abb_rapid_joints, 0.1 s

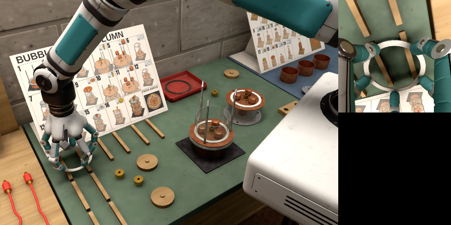R joints -19 64 75 0 41 19, 659 208 46, 0 0 -100, 100 1 0, 82, tips 0 -47 146, 47 -16 146, 30 40 146, -29 40 146, -47 -16 147. Torso joints 813. Base. Camera 38 544 679, 51 -62 -60, -77 -64 0
MoveAbsJ [-19.0,64.3,74.5,0.1,40.8,18.6], vmax, fine, tool0;
g_MoveTo 81.9;
Set_thumb [0.0,-47.4,146.0];
Set_index [47.0,-15.7,146.5];
Set_middle [29.7,39.6,146.1];
Set_ring [-29.2,40.4,146.3];
Set_little [-47.5,-15.9,146.6];
Set_torso [813.4];
Set_base [0.0,0.0,0.0];

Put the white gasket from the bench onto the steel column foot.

MoveAbsJ [-18.2,57.5,80.8,0.1,41.4,19.2], vmax, fine, tool0;
g_MoveTo 67.4;
Set_thumb [0.0,-44.6,145.5];
Set_index [40.2,-12.9,145.5];
Set_middle [25.5,35.0,145.4];
Set_ring [-24.7,34.7,145.2];
Set_little [-40.4,-13.1,145.5];
